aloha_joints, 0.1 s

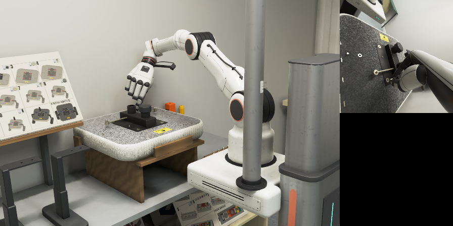R joints 14 54 47 -12 134 159, 700 -21 299, 18 28 -94, -67 74 10, 0, tips 22 53 177, 23 81 179, 9 63 95, -14 59 84, -31 58 76. Torso joints 542. Base. Camera -692 1026 748, 72 -64 -27, -67 -74 -3
[0.251, 0.950, 0.825, -0.215, 2.336, 2.783, 0.00, 0.022, 0.053, 0.177, 0.023, 0.081, 0.179, 0.009, 0.063, 0.095, -0.014, 0.059, 0.084, -0.031, 0.058, 0.076, 0.542, 0.000, 0.000, 0.000]

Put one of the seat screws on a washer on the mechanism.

[0.252, 0.948, 0.835, -0.210, 2.326, 2.784, 0.00, 0.022, 0.060, 0.175, 0.024, 0.075, 0.177, 0.009, 0.063, 0.095, -0.014, 0.059, 0.084, -0.030, 0.058, 0.076, 0.542, 0.000, 0.000, -0.001]
